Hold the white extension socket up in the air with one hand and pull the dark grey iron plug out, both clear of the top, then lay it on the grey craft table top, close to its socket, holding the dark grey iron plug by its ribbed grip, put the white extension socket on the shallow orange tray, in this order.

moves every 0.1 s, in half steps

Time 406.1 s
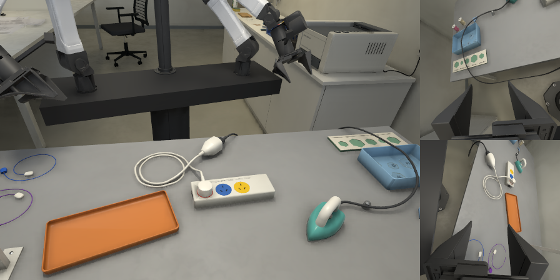C535 R405579407568568472517448416075 L586579466541571443410542488075

hold
R504500500498496500500 L498500498500504498500
R510500499494490502500 L494500494502508496500
R524500499488480505500 L485498487506520492500
R538502498480468507500 L479496481507532486500
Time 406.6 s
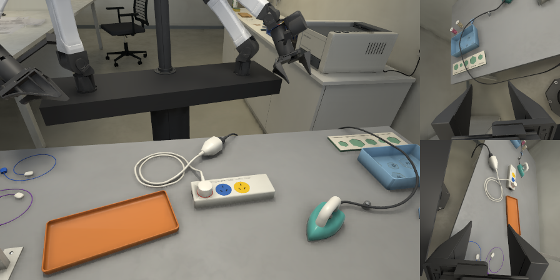C535 R408579407570568476525446420075 L584579465539571442411545496075

R554502495470452509500 L471492473511546479500
R568500495461440512500 L464488464513558473500
R580500494455432512500 L460486458512566469500
R582500490450428511500 L458488458512570467500
R584502490450426507500 L456488458510572465500
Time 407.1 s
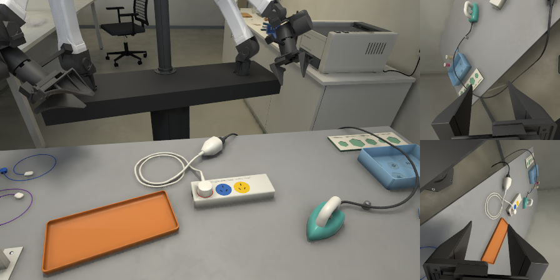C535 R425581407572569493562431463075 L575579457524571434433561542075

R586504490450426503500 L454488458508572464500
R588510492454426500500 L454488458506572464500
R586518492456426500500 L456488458504572464500
R584520494456428498500 L458488458502572464500
R584522494454428496500 L456488458500572464500
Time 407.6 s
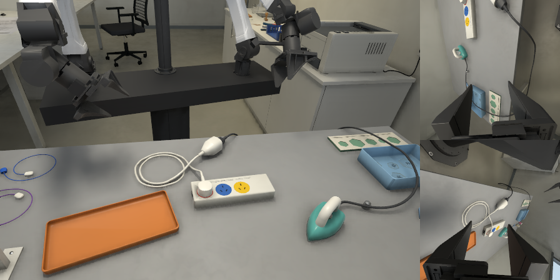C535 R445584407571569512563429532075 L564578448505571430487570570075

R584524492454426494500 L456488456498574462500
R580526490456426492500 L454488458496572464500
R580530490455426488500 L452490460494572464500
R580532490457426486500 L452490462492570466500
R582538490457426484500 L452490462492570466500
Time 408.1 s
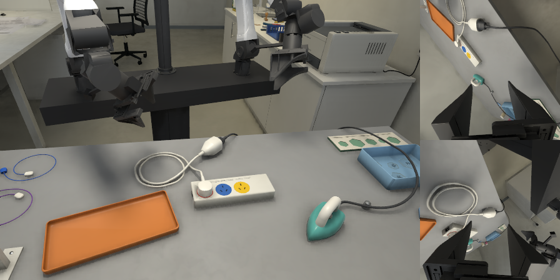C535 R464590406565570530520447582075 L553576438486570430548567557075

R586540490459426484500 L452490462490572466500
R586544494459426482500 L450490462488572467500
R584544494461424480500 L450492464486572467500
R580546496465426478500 L450492466484572469500
R578548496467426478500 L450492464482572469500
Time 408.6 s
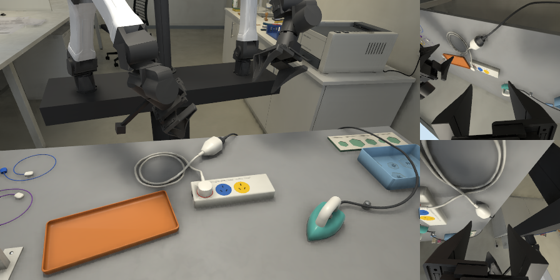C535 R484599404555571544458478588075 L543575430467569436586550510075

R570548498471434479500 L450492464481572471500
R560542499477444481500 L450492464479570471500
R544534500483458487500 L450492466479570473500
R530526502488470493500 L450492464477570473500
R516518503494482496500 L450494464475568475500
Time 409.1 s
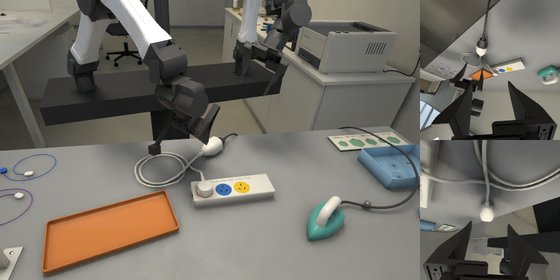C535 R496606404547572552426500568075 L532573421450568447584524452075

L450496466475566477500
L455496472477562481500
L463496476479552485500
L471498483486538491500
L477500487490526495500
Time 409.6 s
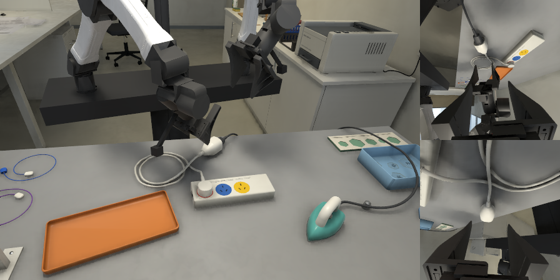C535 R497606404547572552425501566075 L524573415440568457559502419075

L484500493496516496500
hold
hold
L496500498500504502500
hold
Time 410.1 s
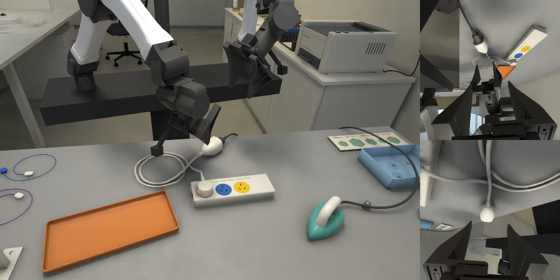C535 R497606404547572552425501566075 L523573415439568459555499417075

hold
R502510504
R508516508
R517526513502498500500
R531540520506498500500
R541554528508498500500
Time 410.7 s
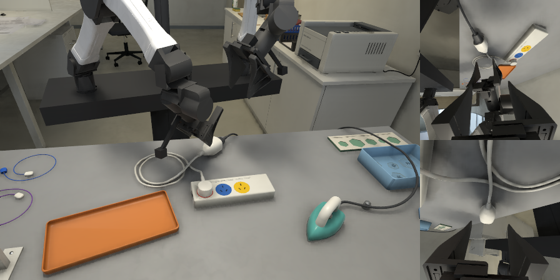C535 R499610406546571553425500566075 L522573415439567459555499417075

R542560530508500500500
R537556528506500500500
R527548523
R517542521504500500500
R509532518
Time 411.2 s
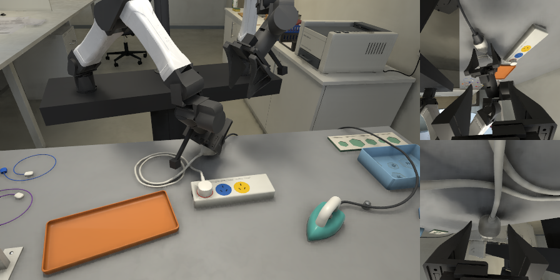C535 R506620411546569556424498565075 L522573415439567459555499417075

R503528518
R497524516504500504500
hold
hold
hold
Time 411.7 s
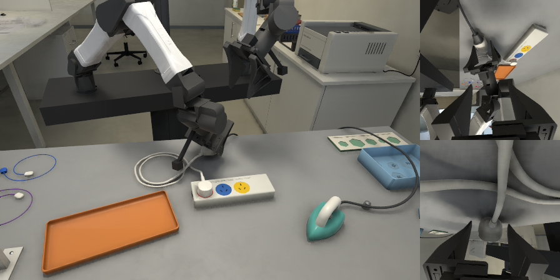C535 R507622412547569556424498565075 L522573415439567459555499417075

R495516510504500504460
R495516510504500504460
R495516510504500504460
R496514508504500504460
R496514508504500504490
R497514510504500504490
R496508508504502504490
